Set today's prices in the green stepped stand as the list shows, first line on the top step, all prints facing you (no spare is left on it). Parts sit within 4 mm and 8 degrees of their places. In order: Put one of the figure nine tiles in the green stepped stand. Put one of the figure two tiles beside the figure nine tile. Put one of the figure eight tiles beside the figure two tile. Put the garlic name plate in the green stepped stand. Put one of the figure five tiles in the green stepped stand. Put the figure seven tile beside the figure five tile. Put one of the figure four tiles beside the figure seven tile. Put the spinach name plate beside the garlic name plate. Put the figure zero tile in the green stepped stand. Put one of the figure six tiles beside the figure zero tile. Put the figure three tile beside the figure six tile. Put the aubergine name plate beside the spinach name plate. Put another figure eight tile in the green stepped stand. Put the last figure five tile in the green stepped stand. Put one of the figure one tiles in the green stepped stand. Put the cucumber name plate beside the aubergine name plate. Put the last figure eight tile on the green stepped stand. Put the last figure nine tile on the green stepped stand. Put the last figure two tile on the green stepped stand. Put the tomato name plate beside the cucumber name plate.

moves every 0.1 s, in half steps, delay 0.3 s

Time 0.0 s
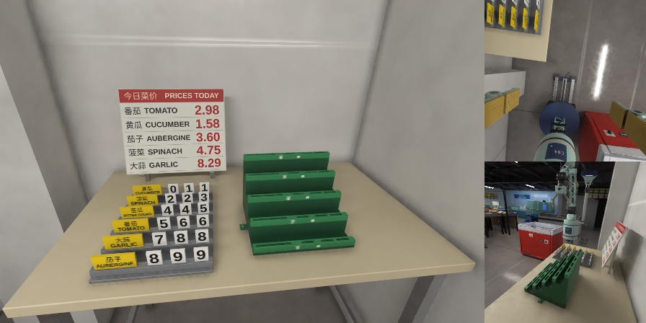C524 R364513291500600500512500401176e268362278

hold
B503500500
B510500500
B521500500
B531500500
B540500500
B548500500
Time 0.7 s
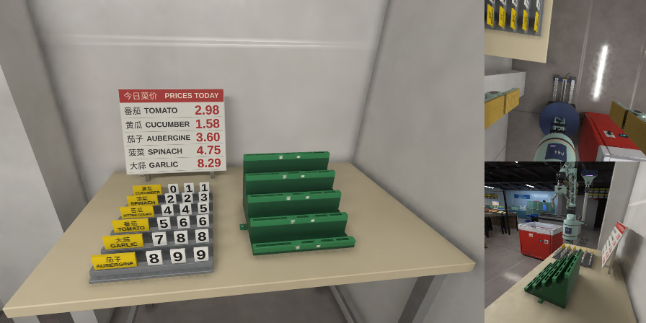C524 R367513291500600500512500401176e269362278

B555500500
B559500500
B561500500
B562500500
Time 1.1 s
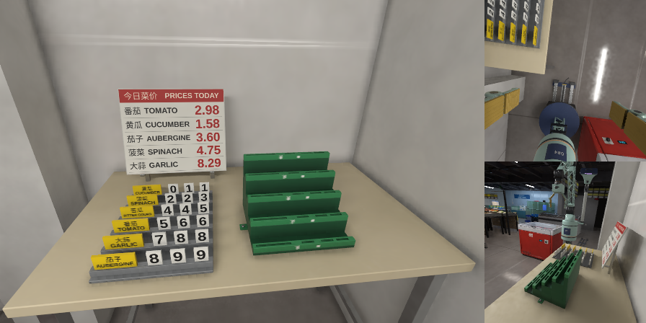C524 R386513293501600500512500401176e286362280

B561500500
B559500500
B555500500
B549500500
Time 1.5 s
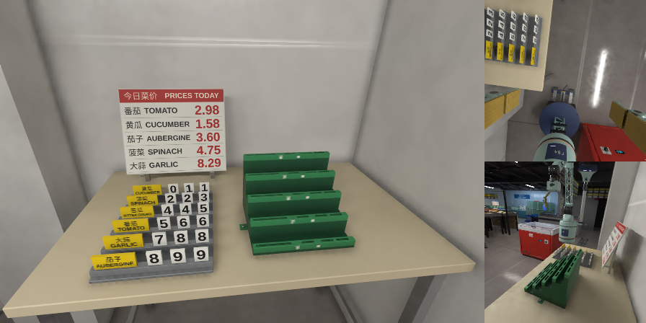C524 R413513296500600500512500401176e313362283

B541500500
B533500500
B518500500
hold
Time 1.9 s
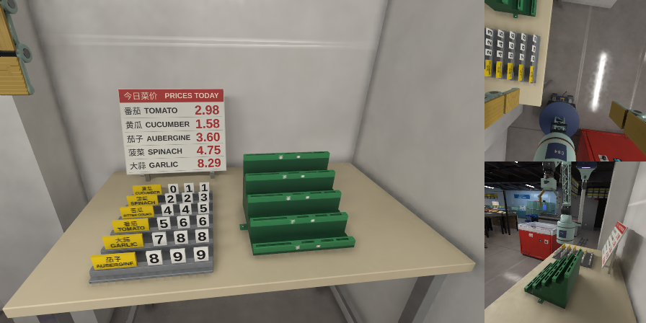C524 R436513299500600500512500401176e337362286

hold
hold
hold
hold
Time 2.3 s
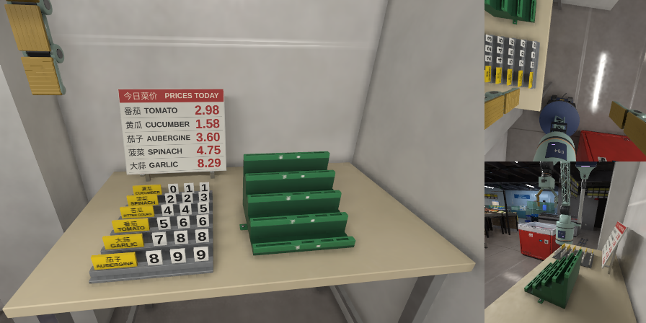C524 R442513300499600500512500401176e347362287

hold
hold
hold
R500502500
R500510500e500510500
